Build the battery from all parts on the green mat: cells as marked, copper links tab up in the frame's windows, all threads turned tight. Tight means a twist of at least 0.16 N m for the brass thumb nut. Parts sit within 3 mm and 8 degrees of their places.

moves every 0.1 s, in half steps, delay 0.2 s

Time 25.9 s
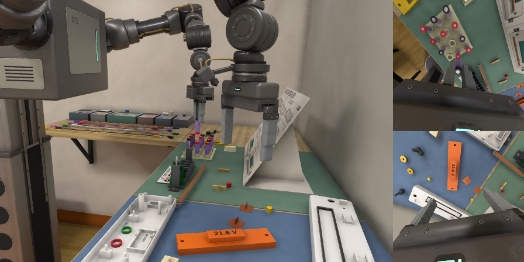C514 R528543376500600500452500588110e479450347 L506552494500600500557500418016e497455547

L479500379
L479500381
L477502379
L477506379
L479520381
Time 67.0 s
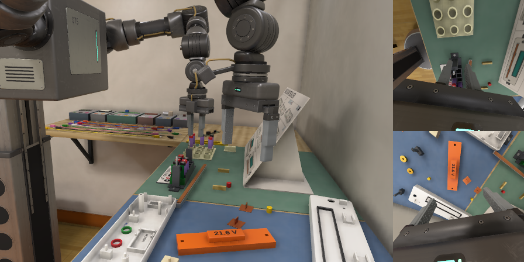C514 R528543376500600500452500588110e479450347 L507562486500600500585500447030e500461538

L551506616502542500500
L550516610502540500500
L544526596500536500500e483524567
L529534567500526500500e490534548
L516534539500516498500
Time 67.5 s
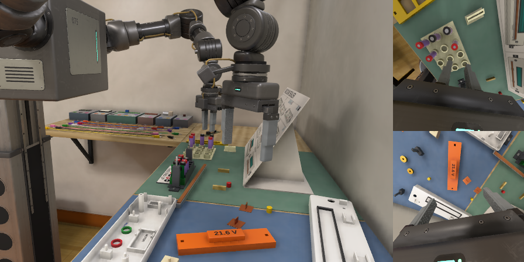C514 R528543376500600500452500588110e479450347 L517564510500600500565500424030e496461555

L507524514
hold
hold
hold
hold
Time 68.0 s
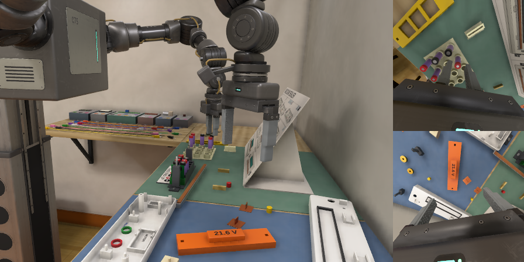C514 R528543376500600500452500588110e479450347 L521570517500600500557500418030e495466561

L500510500
L498520500
L498530498
L498530498
L500522500
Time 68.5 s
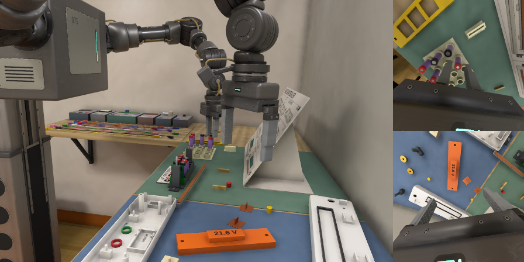C514 R528543376500600500452500588110e479450347 L520572517500600500557500418030e495467561

L498514500500500502482
L500506500
hold
L500502500
hold
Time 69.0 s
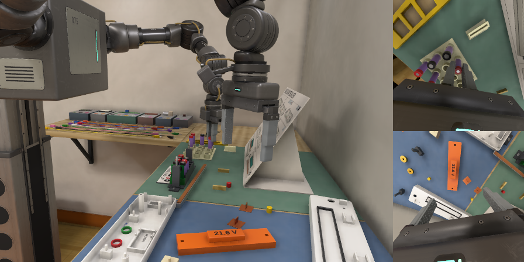C514 R528543376500600500452500588110e479450347 L520576517499600500557500418016e496471560

L500502500500500500494
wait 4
L500484500
L500466498
L498438492
L491422480
L482422451e499444474
L473434423e508450450
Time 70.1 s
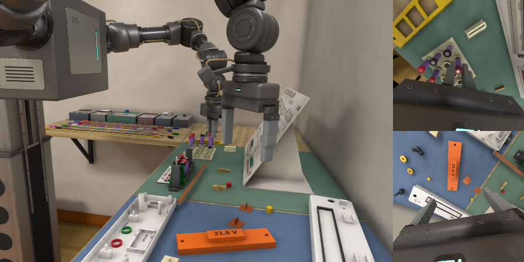C514 R528543376500600500452500588110e479450347 L520569516500600500557500418015e495465561

L468456399e517466427
L466476391e521484417
L462492387500500500500e521494411
L462498387
L462500387
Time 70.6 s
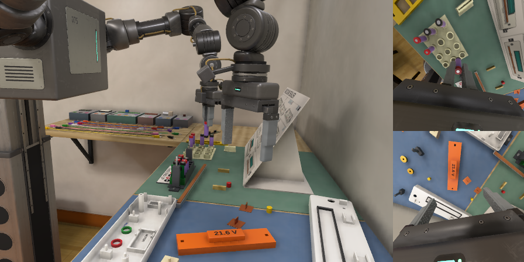C514 R528543376500600500452500588110e479450347 L513557496500600500557500418015e498457545

L461502385
L462508387
L462516391
L466532403
L473546421e499536418
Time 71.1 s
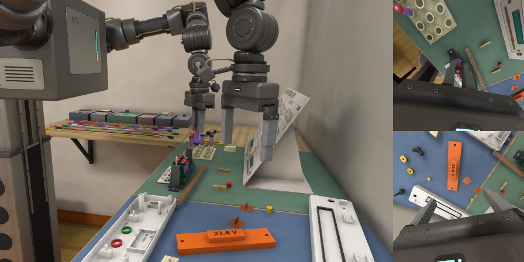C514 R528543376500600500452500588110e479450347 L505557472500600500557500418015e500459526

L484548449
L493540476
L498524494
hold
hold
